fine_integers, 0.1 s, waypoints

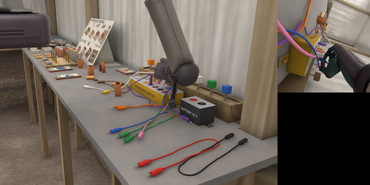R 589 11 93, 76 57 -32, -57 82 11, 0, tips 20 36 106, 19 56 108, 7 45 62, -10 44 55, -22 42 50. Base. Camera 28 -824 352, 43 85 -31, 89 -45 1
58899,1076,9337,-5028,18676,5135,0,1958,3587,10610,1851,5588,10803,658,4520,6199,-1017,4371,5496,-2240,4233,5024,0,0,0

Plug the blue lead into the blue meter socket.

58878,1062,9270,-5022,18731,5135,0,1904,4498,10135,2090,4582,10263,658,4522,6242,-980,4339,5532,-2173,4142,5072,-20,37,0
